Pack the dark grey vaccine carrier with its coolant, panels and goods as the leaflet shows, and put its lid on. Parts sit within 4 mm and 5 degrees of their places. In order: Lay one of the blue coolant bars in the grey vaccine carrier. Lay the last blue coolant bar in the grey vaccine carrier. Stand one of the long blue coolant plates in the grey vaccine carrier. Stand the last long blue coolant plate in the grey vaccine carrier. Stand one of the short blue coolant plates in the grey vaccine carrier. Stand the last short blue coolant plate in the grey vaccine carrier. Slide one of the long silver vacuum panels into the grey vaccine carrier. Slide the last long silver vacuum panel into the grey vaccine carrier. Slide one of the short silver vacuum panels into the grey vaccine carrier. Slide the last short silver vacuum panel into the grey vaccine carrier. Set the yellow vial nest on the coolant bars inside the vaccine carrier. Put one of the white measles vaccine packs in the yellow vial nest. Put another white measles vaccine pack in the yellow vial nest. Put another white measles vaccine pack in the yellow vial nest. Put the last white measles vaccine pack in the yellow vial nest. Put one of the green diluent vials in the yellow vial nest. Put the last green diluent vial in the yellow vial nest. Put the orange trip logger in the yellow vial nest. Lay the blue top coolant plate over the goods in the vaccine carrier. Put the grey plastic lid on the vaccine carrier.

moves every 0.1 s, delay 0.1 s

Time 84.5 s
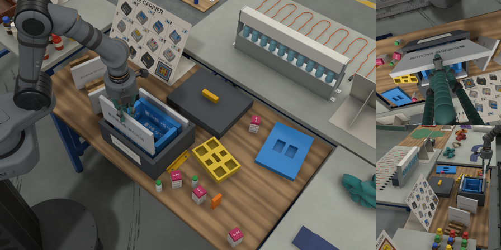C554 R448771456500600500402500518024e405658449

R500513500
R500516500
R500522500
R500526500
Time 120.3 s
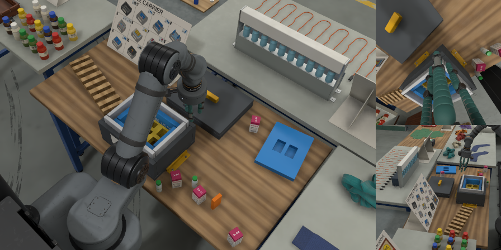C554 R512786473504598519575509435043e486674422

R554500508508501498504
R554500508508501498500
R554500508507501499504
R554500508507500499500
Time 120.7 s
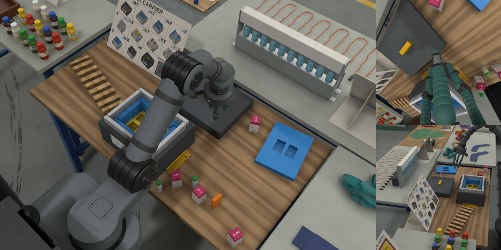C554 R535786477506596528574514435049e501680419

R554501508508500498505
R553506507509501498500
R551513507509501498503
R545525507507501498500
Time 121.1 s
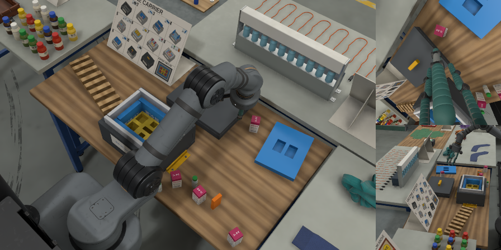C554 R558788479508592539574520436056e515691416

R537535507505501498500
R525543505
R515545504502500499500
R507538502
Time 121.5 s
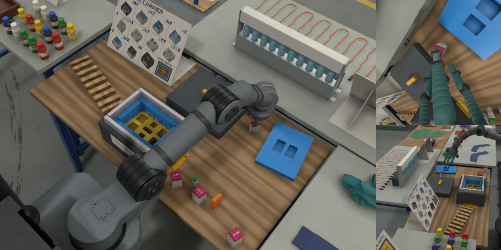C554 R570805481509590542574522437056e525709416

R502528501
R499515501
R499505501
hold
